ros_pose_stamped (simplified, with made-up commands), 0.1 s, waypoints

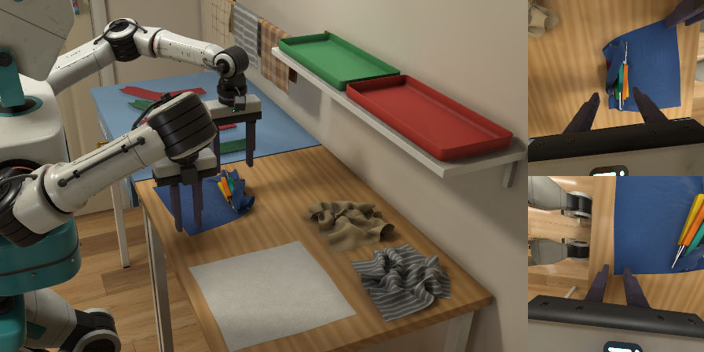R 370 -69 806, 0 0 -100, 100 0 0, 32. L 527 63 855, 0 0 -100, -100 0 0, 73. Base. Camera 96 -1138 1554, 34 80 -50, 92 -39 0
right_pose: {position: {x: 0.3705, y: -0.0687, z: 0.8061}, orientation: {x: -0.708, y: -0.706, z: 0.001, w: 0.000}}
right_gripper: {position: 0.0320}
left_pose: {position: {x: 0.5272, y: 0.0630, z: 0.8549}, orientation: {x: 0.706, y: -0.708, z: -0.003, w: 0.000}}
left_gripper: {position: 0.0731}
base: {forward: 0.0000, left: 0.0000, turn_left: 0.000}

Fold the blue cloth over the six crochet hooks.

right_pose: {position: {x: 0.3700, y: -0.0685, z: 0.8060}, orientation: {x: -0.708, y: -0.706, z: -0.001, w: 0.000}}
left_pose: {position: {x: 0.5371, y: 0.0914, z: 0.8579}, orientation: {x: 0.707, y: -0.707, z: -0.001, w: -0.002}}
left_gripper: {position: 0.0701}
